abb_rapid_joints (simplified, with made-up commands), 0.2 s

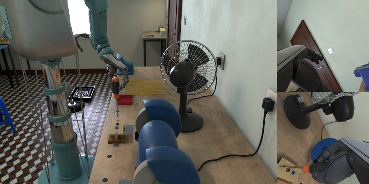R joints -17 95 -52 129 15 -82 120, 116 -541 209, -40 -29 -87, 59 -81 0, 22, tips 17 28 124, 20 65 125, 4 66 125. L joints -33 23 4 109 7 9 27, 365 306 223, 71 -22 -67, -70 -10 -71, 96, tips 15 12 123, 21 -106 124, 4 -106 125. Torso joints 597. Base. Camera -335 -1312 577, 54 74 -41, 80 -60 -2
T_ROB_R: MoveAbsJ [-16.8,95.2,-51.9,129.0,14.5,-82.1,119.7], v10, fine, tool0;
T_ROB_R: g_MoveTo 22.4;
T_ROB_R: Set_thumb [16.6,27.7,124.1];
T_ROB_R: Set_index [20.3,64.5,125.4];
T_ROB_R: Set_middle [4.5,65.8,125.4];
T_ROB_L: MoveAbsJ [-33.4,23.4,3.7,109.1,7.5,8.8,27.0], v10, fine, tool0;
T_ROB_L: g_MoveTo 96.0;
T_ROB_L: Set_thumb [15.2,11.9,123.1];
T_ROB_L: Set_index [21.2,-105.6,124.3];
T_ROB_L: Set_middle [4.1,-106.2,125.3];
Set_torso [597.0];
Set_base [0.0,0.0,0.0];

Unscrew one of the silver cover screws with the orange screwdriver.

T_ROB_R: MoveAbsJ [-9.9,90.9,-45.6,120.9,39.1,-88.4,123.0], v200, fine, tool0;
T_ROB_R: g_MoveTo 7.1;
T_ROB_R: Set_thumb [17.1,47.6,118.2];
T_ROB_R: Set_index [19.8,50.4,120.9];
T_ROB_R: Set_middle [4.8,60.9,123.7];
T_ROB_L: MoveAbsJ [-33.3,23.4,3.7,109.1,7.5,8.9,27.0], v10, fine, tool0;
Set_base [-0.1,-0.2,0.0];
